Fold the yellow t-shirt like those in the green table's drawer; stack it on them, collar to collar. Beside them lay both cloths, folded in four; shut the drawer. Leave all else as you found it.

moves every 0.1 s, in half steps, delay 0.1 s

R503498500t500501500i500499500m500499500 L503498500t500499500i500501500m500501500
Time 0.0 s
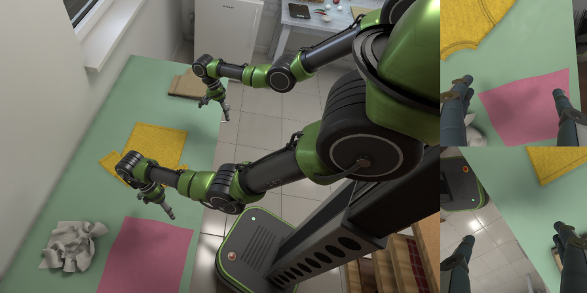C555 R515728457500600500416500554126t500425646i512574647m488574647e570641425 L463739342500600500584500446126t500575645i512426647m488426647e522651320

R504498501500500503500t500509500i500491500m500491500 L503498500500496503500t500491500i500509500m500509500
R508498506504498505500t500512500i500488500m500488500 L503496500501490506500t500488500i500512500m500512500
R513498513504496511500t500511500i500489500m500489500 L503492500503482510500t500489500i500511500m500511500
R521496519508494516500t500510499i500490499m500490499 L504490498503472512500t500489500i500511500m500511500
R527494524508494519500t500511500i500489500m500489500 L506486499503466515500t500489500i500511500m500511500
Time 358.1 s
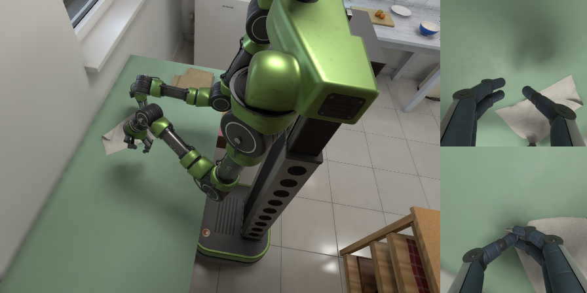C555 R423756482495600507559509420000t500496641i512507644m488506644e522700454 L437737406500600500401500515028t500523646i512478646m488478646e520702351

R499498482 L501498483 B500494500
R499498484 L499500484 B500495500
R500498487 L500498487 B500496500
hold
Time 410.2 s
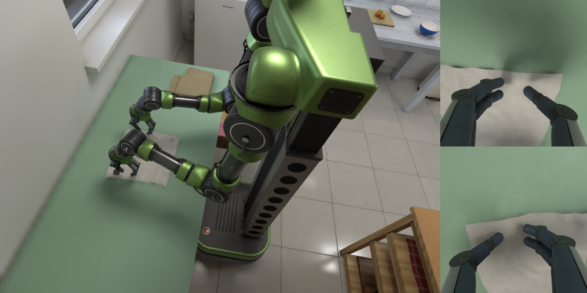C555 R435753443501600500599499484032t500474646i512524647m488524647e538703451 L426753386501600500401501512032t500525646i512476647m488476647e522703348

R539510495 L539510495500502500500
R531512496 L529514495
R522510497 L521512496
R514508498 L514508498
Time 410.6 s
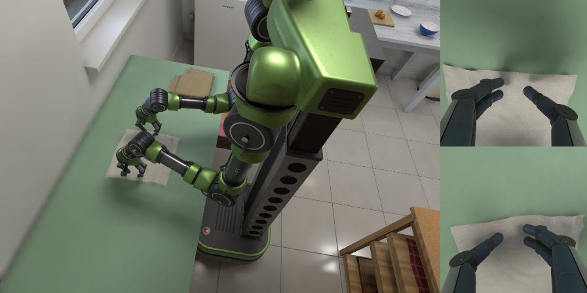C555 R441755442502600500599498484032t500474646i512524647m488524647e543703452 L432755385501600499401501513032t500525646i512476647m488476647e527703346

hold
hold
hold
hold
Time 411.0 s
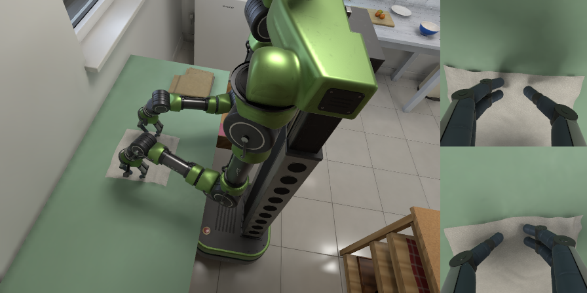C555 R442755442502600500599498484032t500474646i512524647m488524647e543703452 L433755385501600499401501513032t500525646i512476647m488476647e528703345

hold
hold
R503498500
L503498500
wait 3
R503504500 L503504500
R503508500 L503508500
R503514500 L503516500
R503518500 L503518500
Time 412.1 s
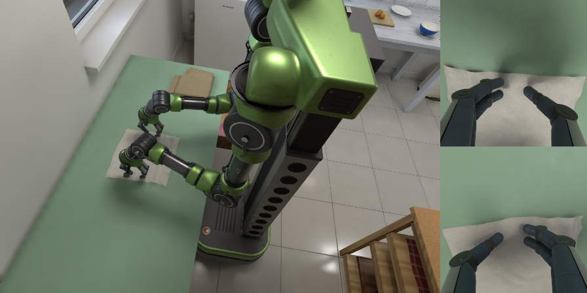C555 R442757442502600500599498484032t500474646i512524647m488524647e544703452 L434756385501600499401502513032t500525646i512476647m488476647e528703345

R502520501 L503520500
R502520501 L503518500
R502516501 L503516500
R503512500 L503512500
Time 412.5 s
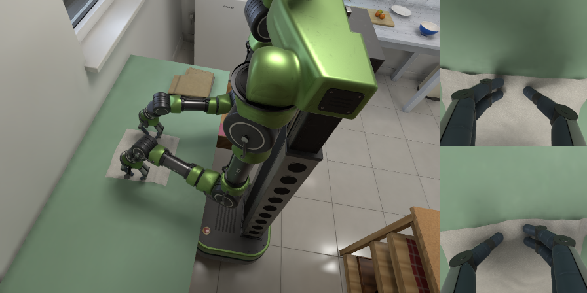C555 R442759442502600500599498484032t500475646i512524647m488524647e544703452 L434760385501600499401502513032t500525646i512476647m488476647e528703345

R504508501498500499500
hold
Lt500501500
Ri500499500 Lt500499500i500501500m500501500
